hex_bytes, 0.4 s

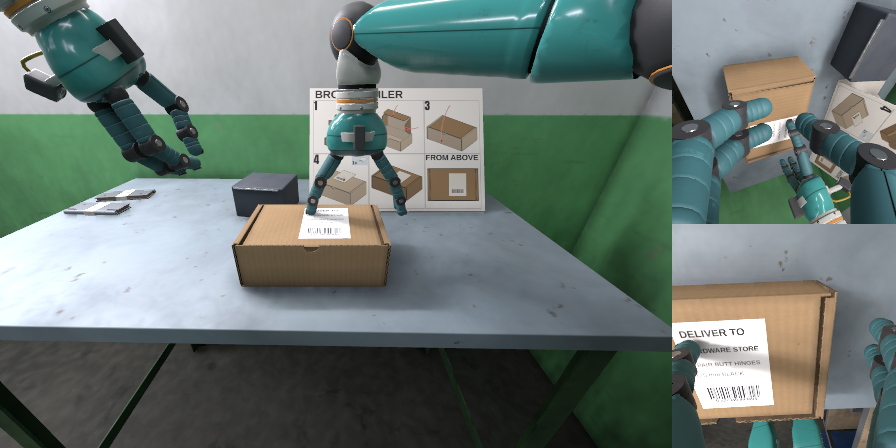R 35 178 406, 3 100 -1, 100 -3 2, 126, tips 0 -77 145, 12 74 146, -12 74 147. L -191 76 339, 34 87 36, -1 -38 93, 18, tips 0 18 145, 12 -17 146, -12 -17 147. Base. Camera 268, 0 47 89, 100 0 0

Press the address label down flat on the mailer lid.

7D2A0680E7F88028030B6800810808800800800800800800800800800800800800DBA800800800800800800800800800800800800
